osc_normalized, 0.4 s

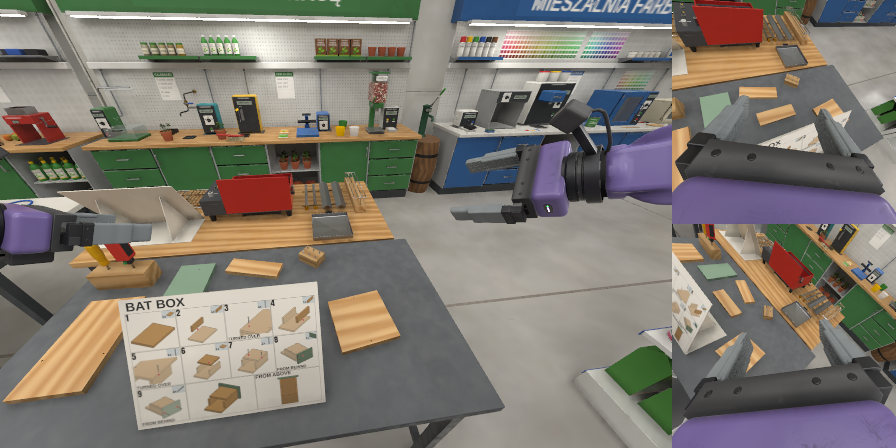R 493 -231 495, 66 60 -45, 74 -43 52, 94. L 444 364 446, 76 -35 -55, -37 -93 7, 94. Base. Head 0 35. Camera 137 0 671, 82 0 -58, 0 -100 0

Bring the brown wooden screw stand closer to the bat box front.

[0.185, 0.192, -0.512, -0.115, -0.067, -0.374, -0.91, 0.000, 0.000, 0.000, 0.000, 0.000, 0.000, -1.00, 0.000, 0.000, 0.000, 0.000, 0.000]
